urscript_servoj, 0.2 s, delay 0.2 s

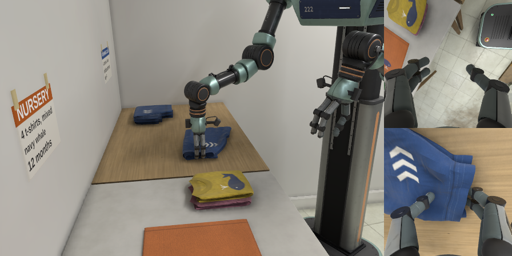R joints 23 -3 56 -6 -82 -58, 523 -224 18, -3 -6 -100, 49 87 -7, 51, tips 0 -35 145, 12 33 146, -12 33 146. L joints -10 6 128 13 -101 5, 397 220 194, 26 -14 -96, -97 1 -26, 71, tips 0 45 146, 12 -43 146, -12 -44 147. Torso joints 871. Base. Camera 1173 712 518, -52 -78 -33, -82 57 -4
servoj([0.4074, -0.0540, 0.9829, -0.1106, -1.4259, -1.0136]) # right
rq_move(152) # right
set_thumb([0.000, -0.035, 0.145]) # right
set_index([0.012, 0.033, 0.146]) # right
set_middle([-0.012, 0.033, 0.146]) # right
servoj([-0.1832, 0.0980, 2.2304, 0.2326, -1.7702, 0.0824]) # left
rq_move(111) # left
set_thumb([0.000, 0.045, 0.146]) # left
set_index([0.012, -0.043, 0.146]) # left
set_middle([-0.012, -0.044, 0.147]) # left
set_torso([0.871])
set_base([0.000, 0.000, 0.0000])

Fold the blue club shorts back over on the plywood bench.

servoj([0.4059, -0.0508, 0.9736, -0.1194, -1.4209, -1.0126]) # right
rq_move(139) # right
set_thumb([0.000, -0.037, 0.146]) # right
set_index([0.012, 0.035, 0.147]) # right
set_middle([-0.012, 0.036, 0.147]) # right
servoj([-0.1801, 0.0957, 2.2278, 0.2305, -1.7720, 0.0810]) # left
rq_move(110) # left
set_index([0.012, -0.044, 0.146]) # left
set_base([0.000, 0.000, 0.0002])
